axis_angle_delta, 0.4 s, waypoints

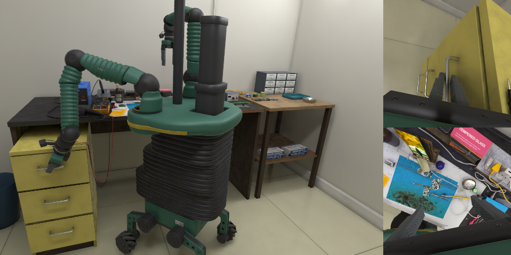R 340 -363 1035, 0 0 -100, 0 -100 0, 110. L 457 439 574, 61 8 -79, 57 -73 37, 15. Base. Camera -622 1010 1162, 46 -83 -32, -86 -50 4

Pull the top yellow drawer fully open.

right position: -0.1 0.1 0.1; rotation: -0.10 -0.99 0.01 0.1
left position: -12.6 10.7 0.0; rotation: 0.50 -0.27 -0.82 1.0; gripper: 0.0
base: 0.0 0.0 0.0
